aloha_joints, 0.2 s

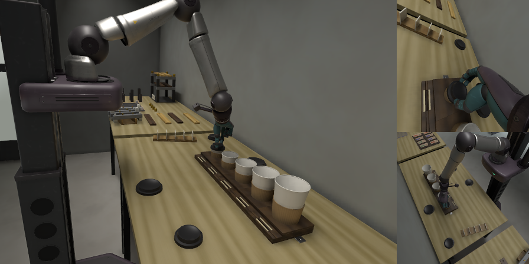R joints -3 64 -18 96 -83 -45 39, 558 16 86, 1 0 -100, 62 78 1, 44, tips 16 18 125, 24 77 126, 6 76 126, -10 42 60, -21 41 54. Torso joints 876. Base. Camera 68 -852 448, 39 87 -30, 92 -39 7
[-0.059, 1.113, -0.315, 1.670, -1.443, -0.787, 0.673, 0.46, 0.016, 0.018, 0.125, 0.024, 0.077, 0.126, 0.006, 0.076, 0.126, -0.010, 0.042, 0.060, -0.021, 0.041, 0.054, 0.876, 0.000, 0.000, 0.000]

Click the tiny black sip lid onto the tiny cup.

[-0.051, 1.156, -0.303, 1.648, -1.413, -0.782, 0.642, 0.30, 0.015, 0.021, 0.125, 0.023, 0.076, 0.126, 0.006, 0.074, 0.125, -0.010, 0.041, 0.062, -0.022, 0.040, 0.056, 0.876, 0.000, 0.000, 0.000]
